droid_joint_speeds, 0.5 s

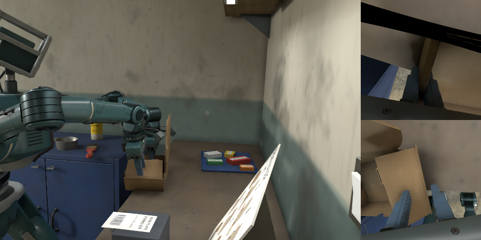R joints 114 31 -110 99 -68 61 -116, 480 -55 996, 11 31 -94, -2 -95 -31, 34. L joints 97 41 -98 94 -86 85 -129, 494 192 930, 1 0 -100, -3 -100 0, 8. Torso joints 359. Base. Camera 617 -1068 1352, -1 98 -18, 100 1 3

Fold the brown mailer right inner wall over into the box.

[0.05, -0.21, -0.05, -0.19, 0.10, 0.13, -0.04, 0.60, 0.00, 0.00, 0.00, 0.00, 0.00, 0.00, -0.01, 0.95, -0.002, 0.000, 0.000, 0.000]
